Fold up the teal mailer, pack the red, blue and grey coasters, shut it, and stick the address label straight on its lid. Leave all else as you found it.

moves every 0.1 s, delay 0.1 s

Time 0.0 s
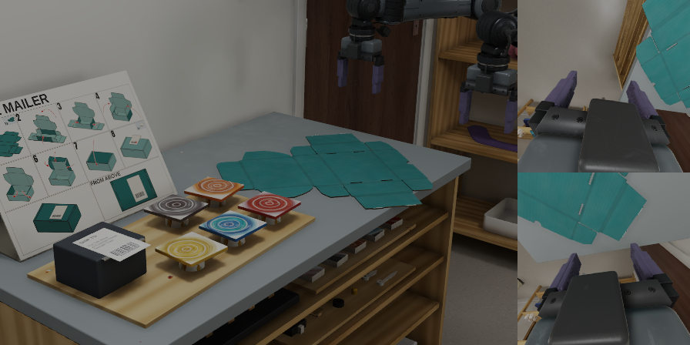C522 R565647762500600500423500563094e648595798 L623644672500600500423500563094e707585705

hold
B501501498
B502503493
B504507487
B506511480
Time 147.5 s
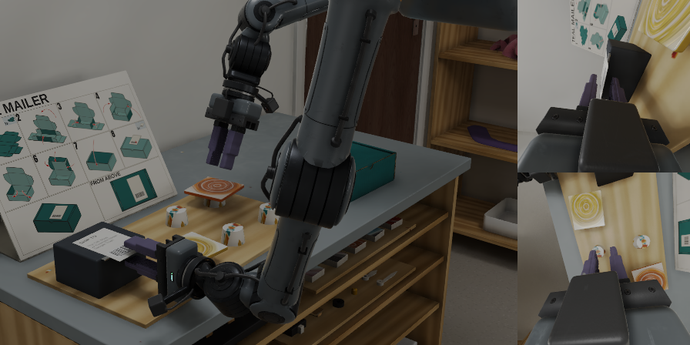C522 R478643609473591468423500564024e564557651 L441662558420500560500600500026e512599479

hold
hold
hold
hold
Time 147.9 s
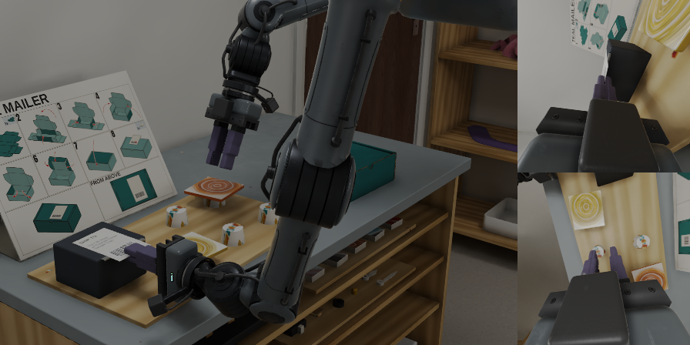C522 R478643609473591468423500564024e564557651 L441662558420500560500600500000e512599479

hold
L500495500
L500490500
L500489500
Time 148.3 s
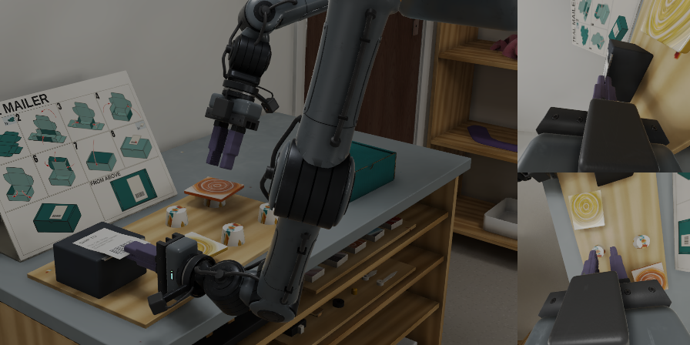C522 R478643609473591468423500564024e564557651 L441660558420500560500600500000e511598477

L501488499
L501480500
L499472500
L499469500
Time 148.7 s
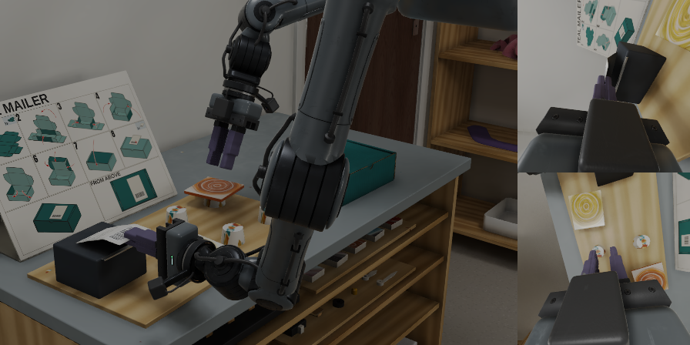C522 R478643609473591468423500564024e564557651 L441651558420500560500600500000e507595469

L500471500e486487480
L500482500
hold
hold
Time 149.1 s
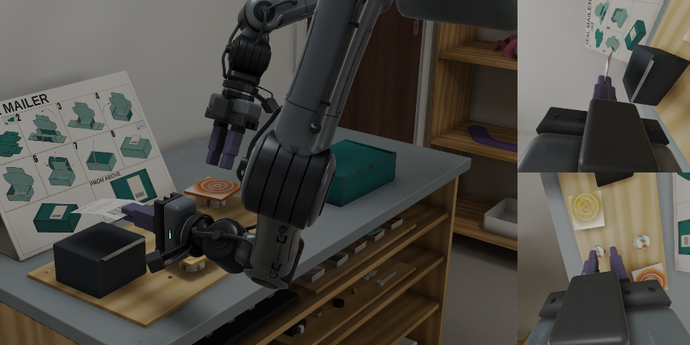C522 R478643609473591468423500564024e564557651 L441643558420500560500600500000e503592464

hold
B500499500
B500495500
B500488499
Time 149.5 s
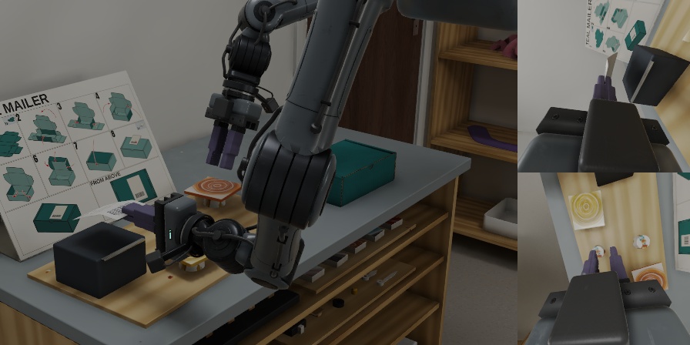C522 R478643609473591468423500564024e564557651 L441643558420500560500600500000e504592464

B501479499
B501470499
B501462498
B501455497
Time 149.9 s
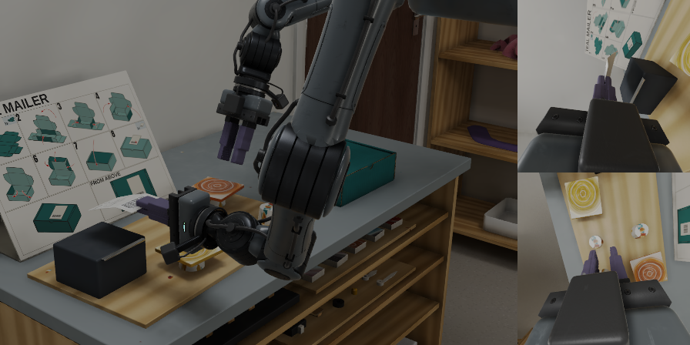C522 R484643618473591468423500564024e570557658 L448643567421500561499600500000e509592471

B501448497
B501443497
B501439497
B501435497
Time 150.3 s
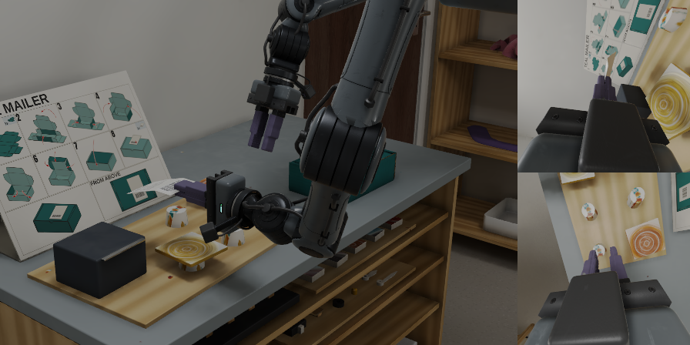C522 R500643637473591468424500565024e585557675 L463643587421500561500600500000e522592489

B501433497
B501432497
R500500500 B501431497
B501432496
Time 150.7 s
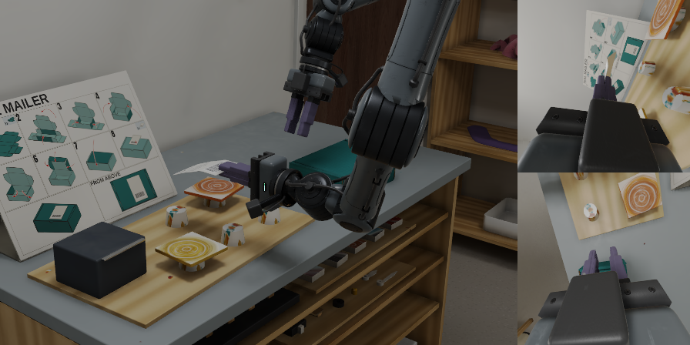C522 R520643661473591468424500566024e604557698 L482643611422500562500600500000e540592512

B501435496
B501438497
B501442497
B501448497
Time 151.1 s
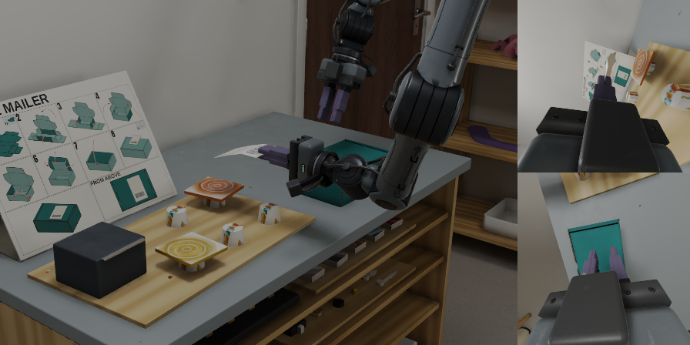C522 R539643684472591469425500566024e624557720 L501643634422500563500600500000e558592536

B501454498
B501461498
B501468498
B501477499
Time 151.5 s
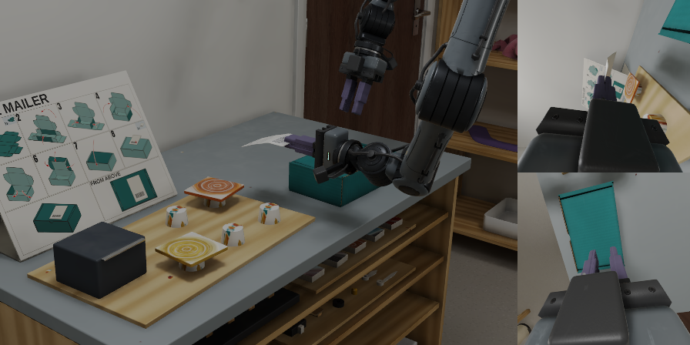C522 R553643701472591469426500567024e641557739 L515643652423500564500600500000e573592555

B500485500
hold
hold
hold
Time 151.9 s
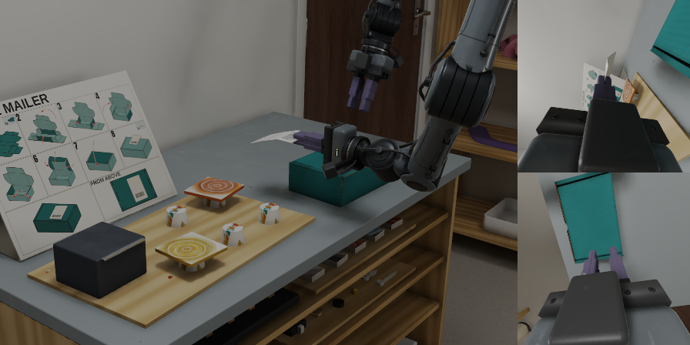C522 R556643704472591469426500567024e644557742 L518643655423500564500600500000e576592558

hold
hold
hold
hold
L520503513498500498500
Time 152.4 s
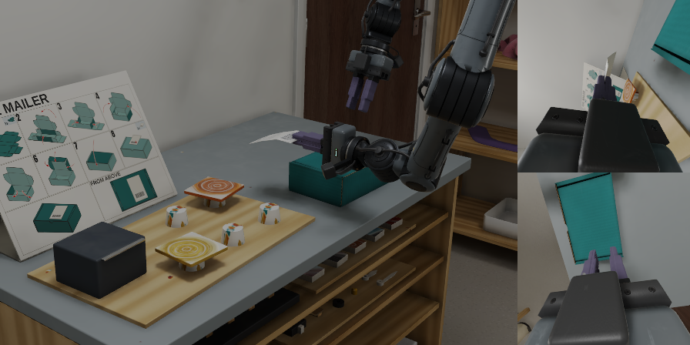C522 R556643704472591469426500567024e644557742 L517643654423500564500600500000e575592558

L539506526497501496500
L548508532497501495500
L545507531496501496500
L545507531496501496500
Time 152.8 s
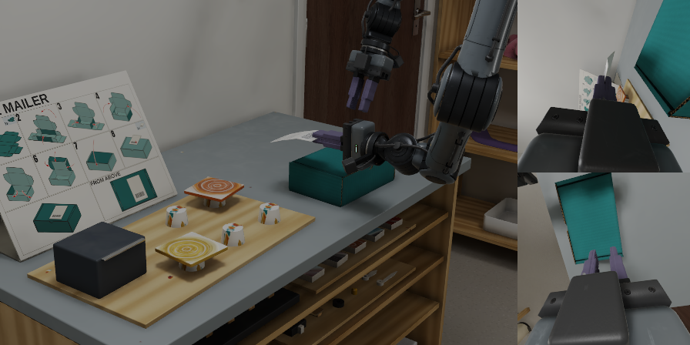C522 R556643704472591469426500567024e644557742 L531646663423506564504600496000e581595561

L546508531497501496500
L547508531497501496500e521510523
L542507528497501496500
L525504517498501497500
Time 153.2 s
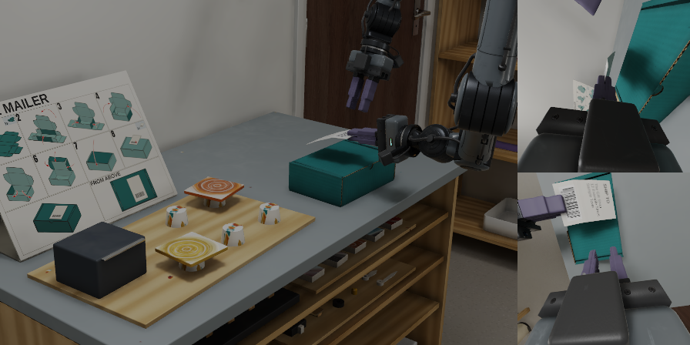C522 R556643704472591469426500567024e644557742 L552649676425514565510599491000e591600571

L509502505
hold
hold
hold
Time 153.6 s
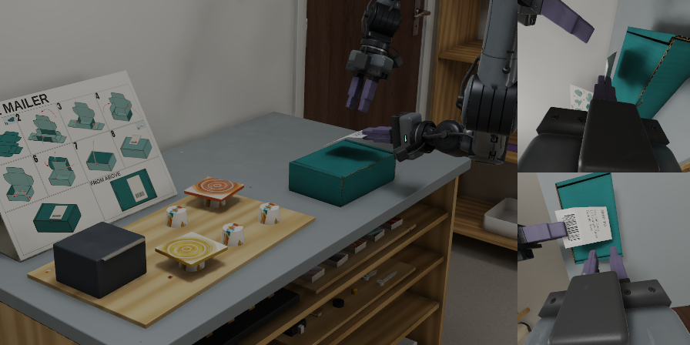C522 R556643704472591469426500567024e644557742 L558650681426517565513599489000e595601574

hold
hold
R500500499 L499499499
hold
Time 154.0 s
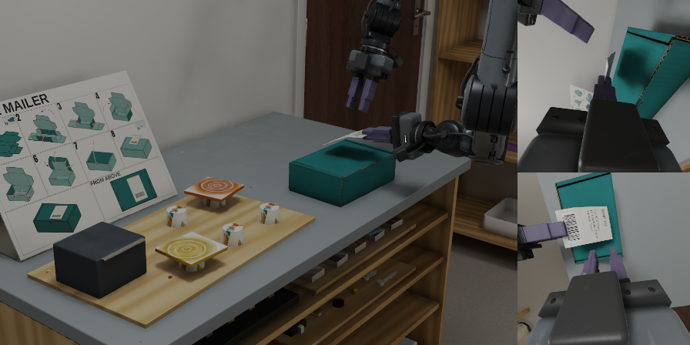C522 R556643704472591469426500567024e644557742 L558650681426517565513599489000e594601574

hold
L500501500
hold
L500506500
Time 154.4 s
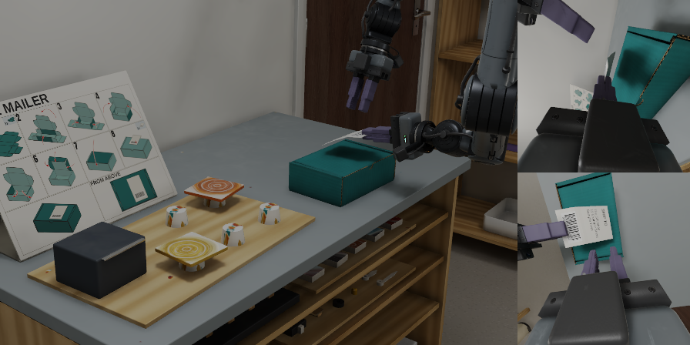C522 R556643704472591469426500567024e644557742 L558650680426517565513599489000e594601574

L500516500
R494505495 L500519501
R484515484 L500515501
R477521475500499500500 L499511500
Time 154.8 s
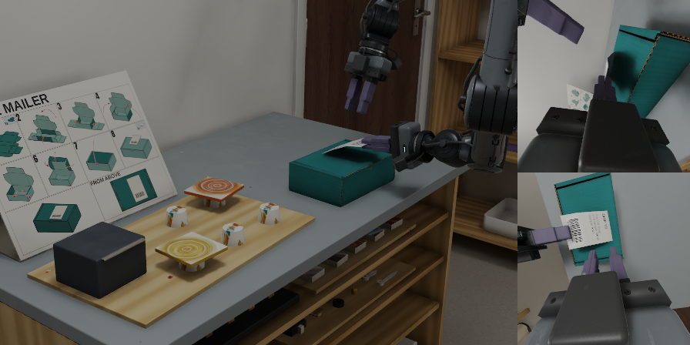C522 R554645702472591469426500567024e642558741 L558656681426517565513599489000e596602576

R476523473 L500511499
R479527479 L500511500
R485532485 L500510500
R492529491 L500508500
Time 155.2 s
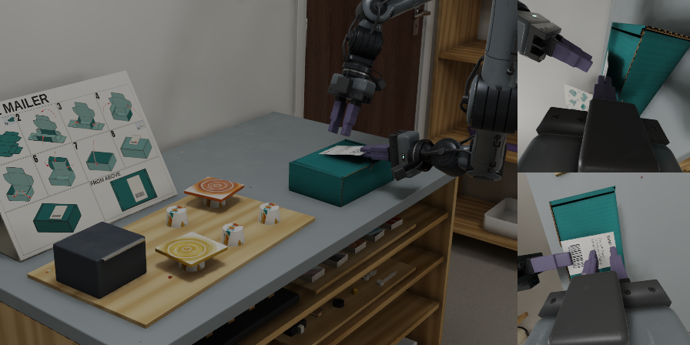C522 R543658691473591468425501566024e629563723 L558661681426517565513599489000e599603580

R496517496
R499510500
R500507501
R501506500 L501499500500500500510
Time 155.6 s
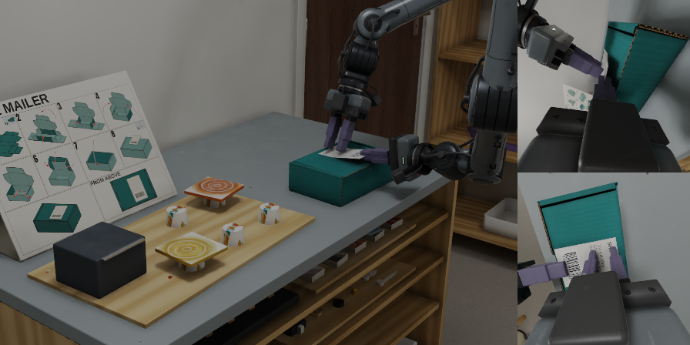C522 R542663690472591468425500566024e626564718 L558662680426517565513599489000e599603580

L501497500500500500508
L501496500500500500514
L501496500
L501496499
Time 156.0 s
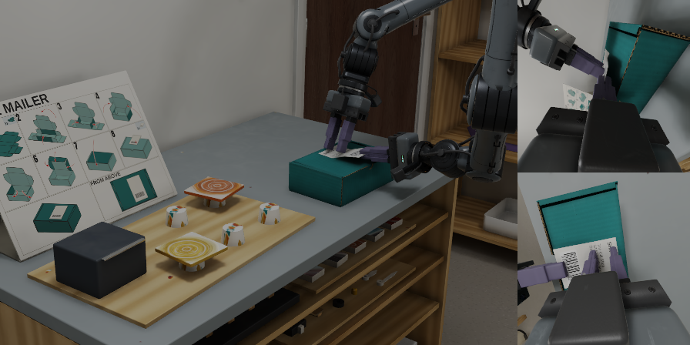C522 R542664690473591468425501566024e626565717 L557661681426517565513598489006e599603580

hold
L503500497
L507500494
L510500491
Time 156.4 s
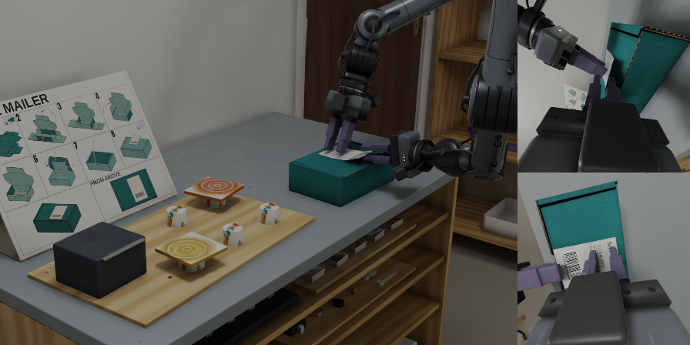C522 R542664690472591469425500566024e626565718 L559661679426517565513599489014e599603578

L511500490
R503499498 L516497487
R508490493 L524493479
R514485488 L531490474
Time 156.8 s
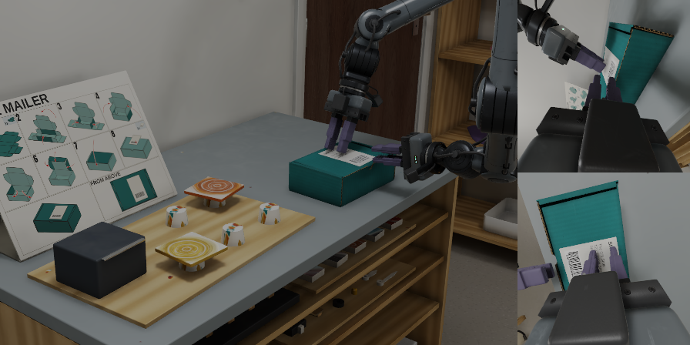C522 R543663690472591469425500566024e627565718 L565660674426517565513599489014e601602575

R518487485 L533489472e518493474
R520491483 L525492479e516494480
R521493482 L511496490e508497491
R516498487
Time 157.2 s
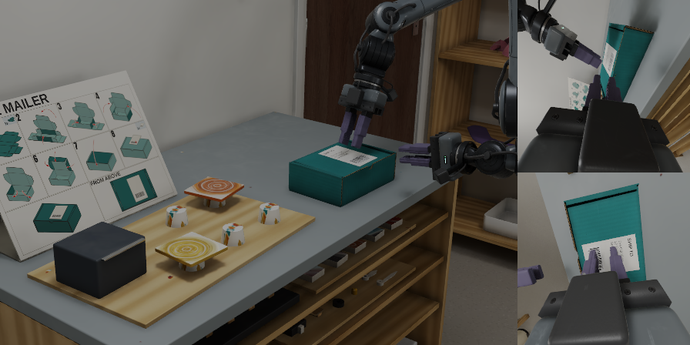C522 R552658681472591469425500567024e636567728 L577656664426517565513598488014e607600564

R507505494
R502511498
R501513499
R501513499
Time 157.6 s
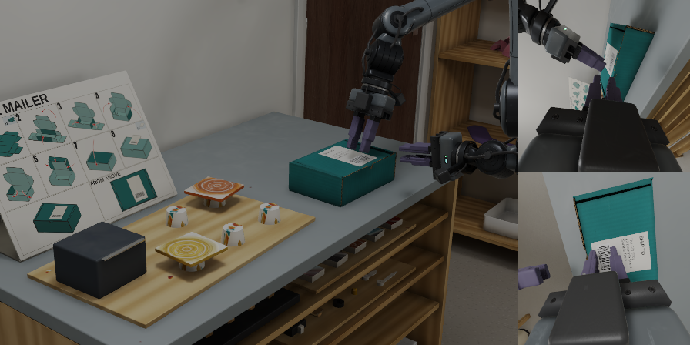C522 R554661680472591469425500566024e637568727 L576656664426517565513599489014e607600564

R501512500
R500509500
hold
hold
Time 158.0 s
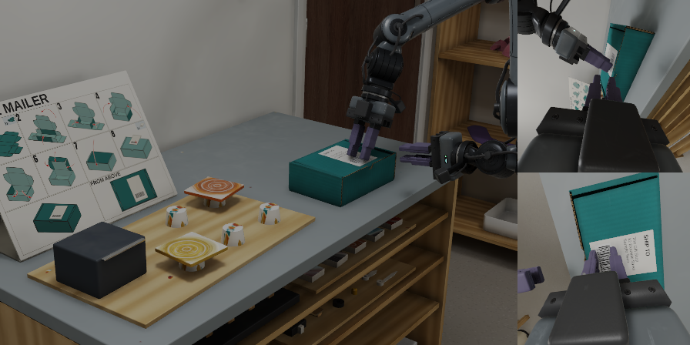C522 R554664680472591469425500566024e637570725 L576656664426517565513599489014e607600564

hold
R505479501e504490515 L494486492
R511455504 L488471484e492490469
R520447509 L485466482e490487465
R533452511 L487468484e486488472
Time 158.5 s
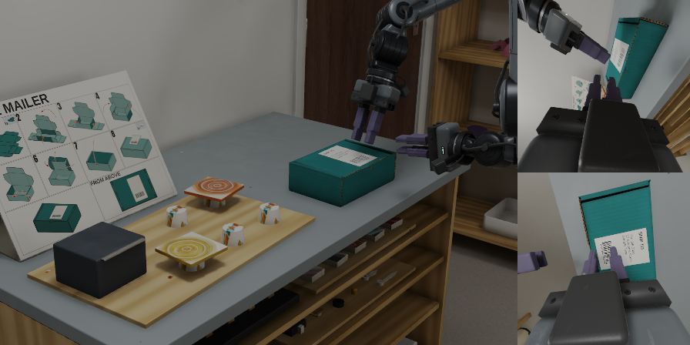C522 R557652681472591469425500567024e640566732 L573648660426517565513598489014e605598558

R538455513 L492480491
R534458513
R522474509
R508491503
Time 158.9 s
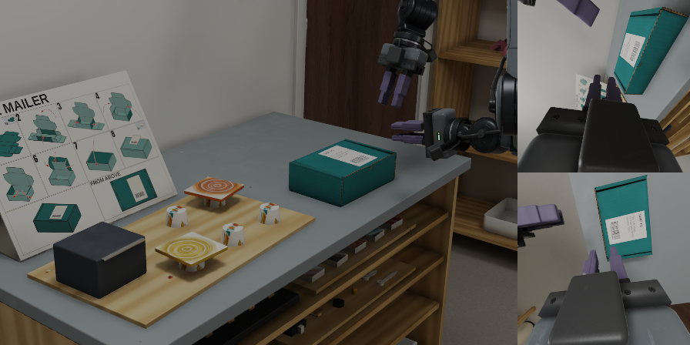C522 R573633686472591469425500567024e654559747 L570641657426517565513599489014e601594550

hold
L500500499
hold
hold
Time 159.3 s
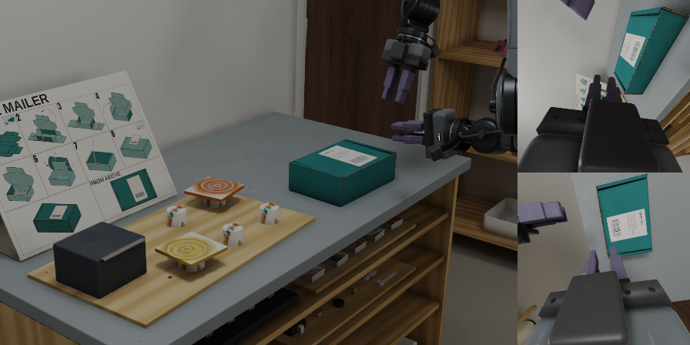C522 R573633686472591469425500566024e654559747 L570641656426517565513599489014e601594550

hold
hold
hold
hold
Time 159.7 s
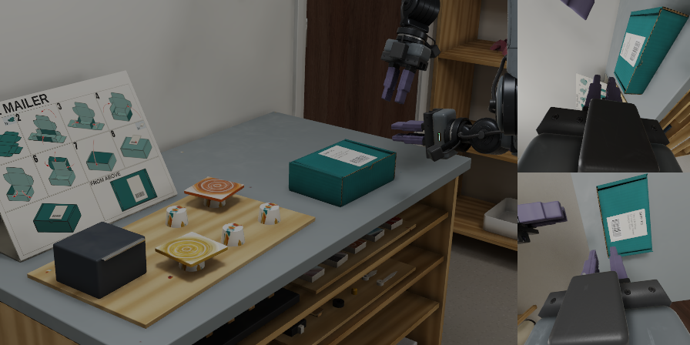C522 R573633686472591469425500566024e654559747 L570641656426517565513599489014e601594550

hold
hold
hold
hold
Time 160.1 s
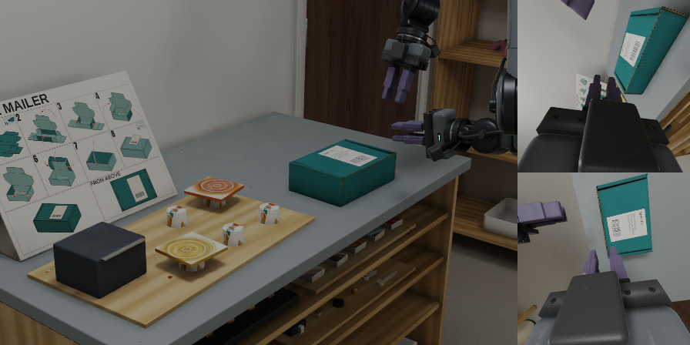C522 R573633686472591469425500566024e654559747 L570641656426517565513599489014e601594550

done
